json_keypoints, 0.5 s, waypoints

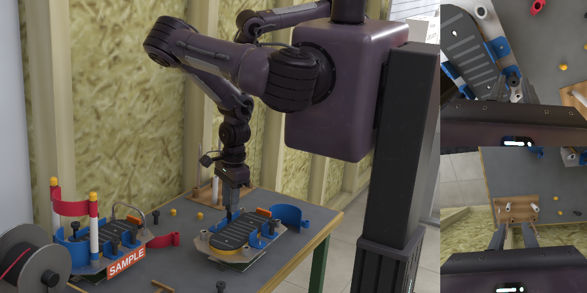R 468 -271 279, 0 0 -100, 0 100 0, 31. L 335 -7 108, 0 0 -100, 88 -47 0, 31. Base. Camera -336 1147 760, 49 -80 -34, -84 -54 5
{"right": {"points": [467.3, -270.9, 398.6, 467.6, -296.6, 278.6, 467.5, -245.3, 278.6]}, "left": {"points": [335.0, -6.7, 228.3, 357.3, -18.6, 108.3, 312.4, 5.2, 108.3]}, "base": [0.0, 0.0, 0.000]}

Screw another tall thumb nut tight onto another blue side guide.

{"right": {"points": [467.1, -271.0, 398.7, 467.4, -296.7, 278.7, 467.3, -245.3, 278.7]}, "left": {"points": [335.8, -7.0, 228.4, 354.9, 8.7, 108.3, 315.5, -23.3, 108.5]}}
